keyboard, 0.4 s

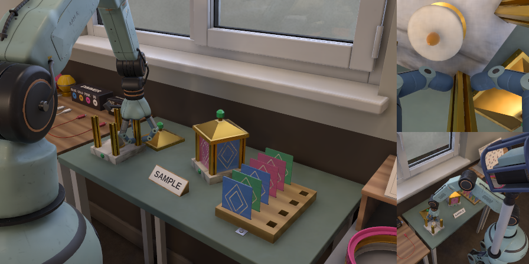R -195 512 1087, 1 100 2, 64 -2 77, 23, tips 0 -20 131, 17 8 131, -18 9 131. Base. Camera 547, 0 41 91, 100 1 0

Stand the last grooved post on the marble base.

> r16 z5 thumb 0 -1 2 index 1 2 1 middle 0 2 1
